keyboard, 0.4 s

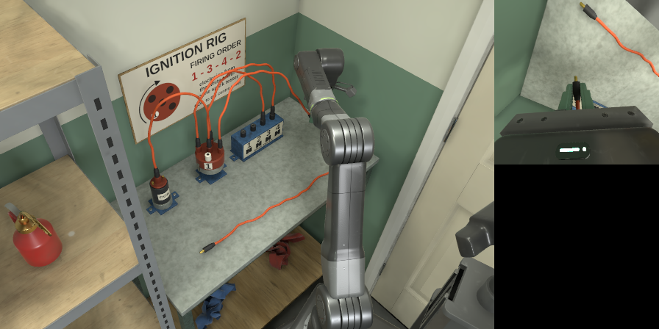R 225 957 1067, -8 99 7, -23 5 -97, 14. Camera 1099, 1 74 67, 100 -1 0

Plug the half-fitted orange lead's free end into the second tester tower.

> a75 r18 s7 i4 e4 j16 x14
